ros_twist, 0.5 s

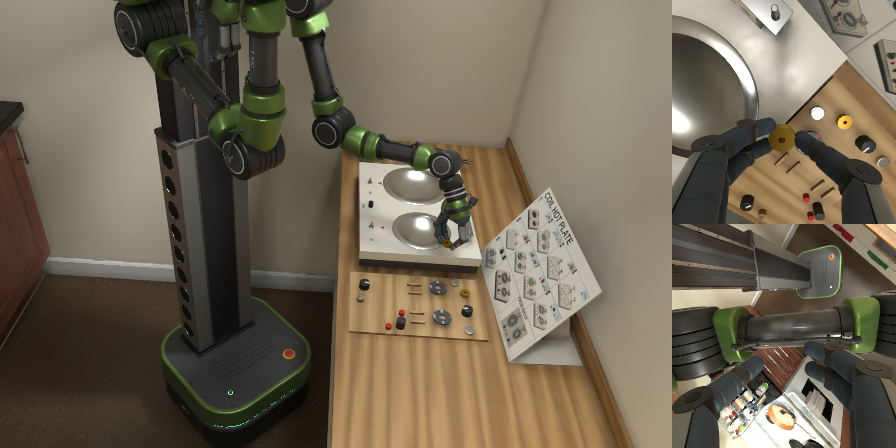R 303 -214 1597, -47 -1 -88, 88 0 -47, 40, tips 0 -29 145, 12 28 146, -12 28 146. L 583 352 982, 0 0 -100, 99 -15 0, 18, tips 0 18 145, 12 -16 146, -12 -18 147. Base. Camera 1270 -823 2049, -55 57 -62, 68 73 6

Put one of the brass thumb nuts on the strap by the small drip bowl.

right_twist: {linear: {x: 0.000, y: 0.002, z: 0.000}, angular: {x: 0.00, y: 0.00, z: 0.00}}
right_gripper: {position: 0.040}
right_thumb: {thumb_x: 0.000, thumb_y: 0.000, thumb_z: 0.000}
right_index: {index_x: 0.000, index_y: 0.000, index_z: 0.000}
right_middle: {middle_x: 0.000, middle_y: 0.000, middle_z: 0.000}
left_twist: {linear: {x: -0.001, y: 0.151, z: 0.018}, angular: {x: 0.00, y: -0.01, z: 0.35}}
left_gripper: {position: 0.003}
left_thumb: {thumb_x: 0.000, thumb_y: 0.004, thumb_z: 0.002}
left_index: {index_x: 0.000, index_y: -0.003, index_z: 0.001}
left_middle: {middle_x: 0.000, middle_y: 0.000, middle_z: 0.000}
cmd_vel: {linear: {x: 0.000, y: 0.000}, angular: {z: 0.000}}
